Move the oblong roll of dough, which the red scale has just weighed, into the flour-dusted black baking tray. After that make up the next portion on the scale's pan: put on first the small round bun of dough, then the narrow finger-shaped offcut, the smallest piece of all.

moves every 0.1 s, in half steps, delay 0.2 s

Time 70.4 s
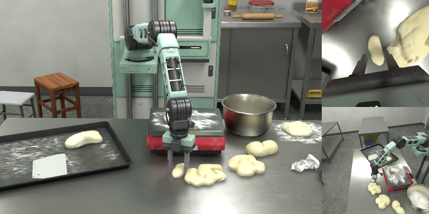C522 R514708609500600499594500465049e500597676

hold
hold
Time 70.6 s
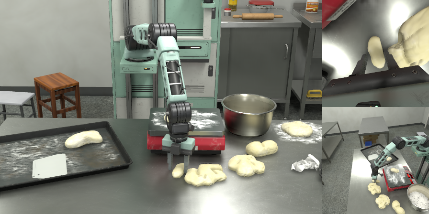C522 R514710609500600499594500465049e500598675

R500498502500500500477
hold
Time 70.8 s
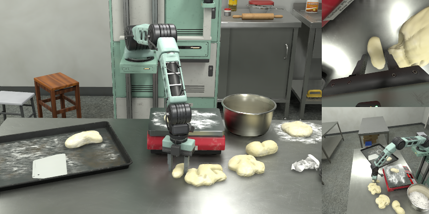C522 R514711610500600499594500465049e500598675

hold
hold
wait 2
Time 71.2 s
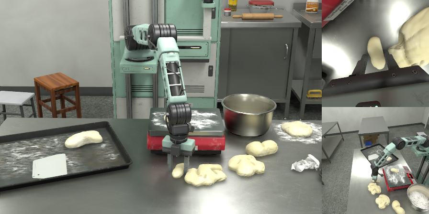C522 R514711610500600499594500465049e500598675

hold
hold
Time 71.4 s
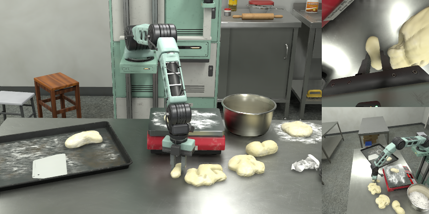C522 R514711610500600499594500465027e500598675

R500488500
R500476500502500498500
R500460500
R500454502
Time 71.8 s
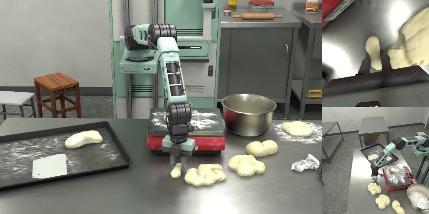C522 R514709609500600500594500465027e500597675

R502458502
R500468502
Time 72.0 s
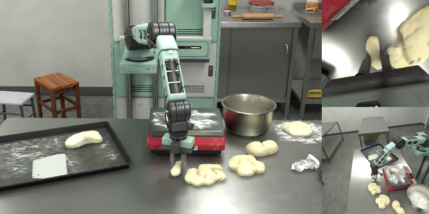C522 R514707609501600500594499465026e499596676

R500482502
hold
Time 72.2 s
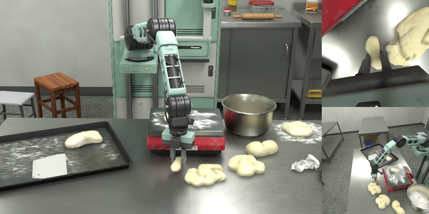C522 R514702609501600500594499465026e499593677

R500498502
hold
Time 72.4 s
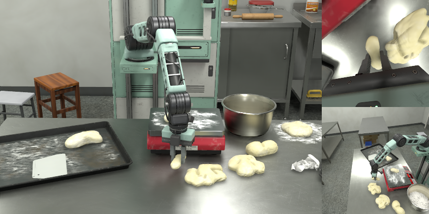C522 R514700609501600500594499465026e499591677

hold
R505484505498502502500
R510468508
R517448515
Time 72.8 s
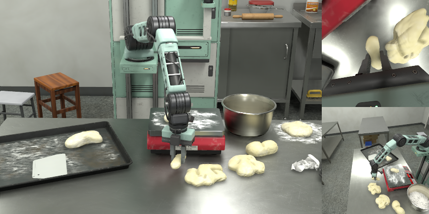C522 R514700609501600500594499465026e499591677

R520436521
R529420533500502500500
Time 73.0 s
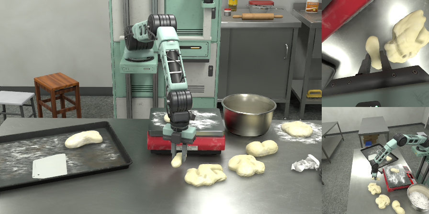C522 R515696610500600500593500464026e501587679

R533412545
R536412560500504500500
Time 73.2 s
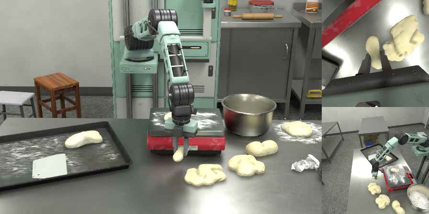C522 R518689613500600499593500464026e502580682

R538422574
R537438589
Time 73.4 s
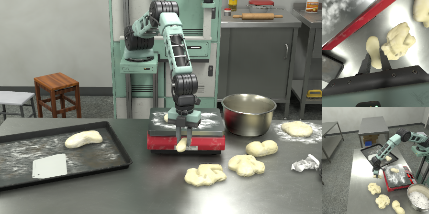C522 R521680617500600499593500463026e503571688

R537452599502502502500
R534472606502504502500
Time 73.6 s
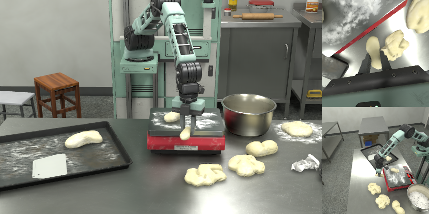C522 R524675623500600499593500462026e504567691

R532488608
R528506607500504500500
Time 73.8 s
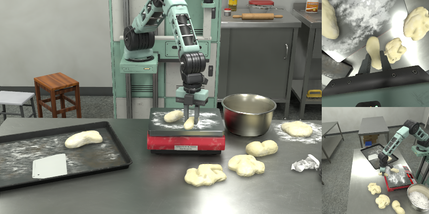C522 R528670633500600499592500462026e506560698

R527518603
R523530587
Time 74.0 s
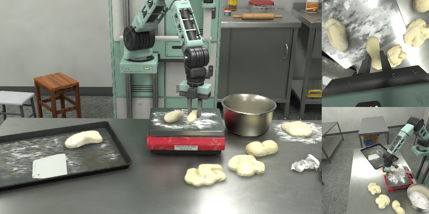C522 R531668644499600500592501461026e508554704

R519536568
R512542544
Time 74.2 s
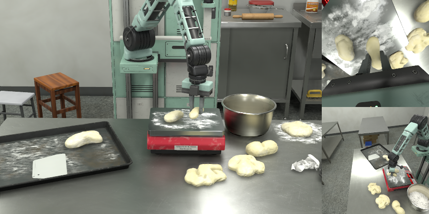C522 R534670654499600500591500460026e510551709

R507542525
R502534510
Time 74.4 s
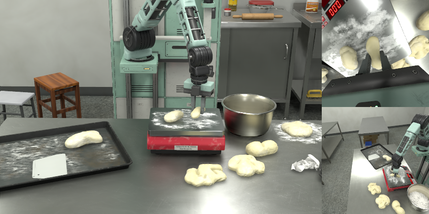C522 R536674661499600500591500459026e512550711

R501524504
R500512502
